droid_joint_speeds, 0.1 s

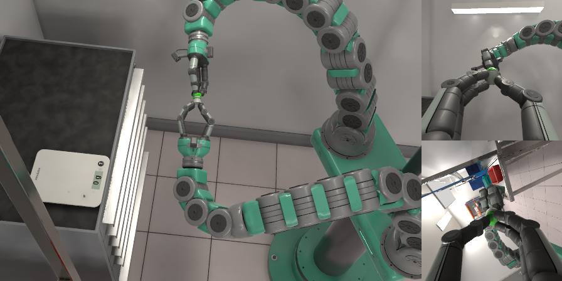R joints 45 11 4 20 57 36 79, 568 -351 193, 33 91 -26, -40 -11 -91, 5, tips 0 -11 143, 12 10 145, -12 12 145. L joints -47 20 24 14 80 35 -33, 584 -305 176, -34 -87 35, -93 35 -3, 8, tips 0 13 144, 12 -12 144, -12 -11 145. Camera 913 500 1419, -23 -47 -85, -94 33 7

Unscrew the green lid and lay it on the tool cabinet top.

[-0.17, 0.05, 0.14, -0.09, -0.23, 0.07, -1.37, 1.00, 0.000, -0.010, 0.005, 0.000, 0.010, 0.006, 0.000, 0.010, 0.001, 0.00, -0.01, 0.00, 0.01, -0.02, 0.00, -0.01, 1.00, 0.000, 0.009, 0.005, 0.000, -0.011, 0.001, 0.000, -0.011, 0.000]
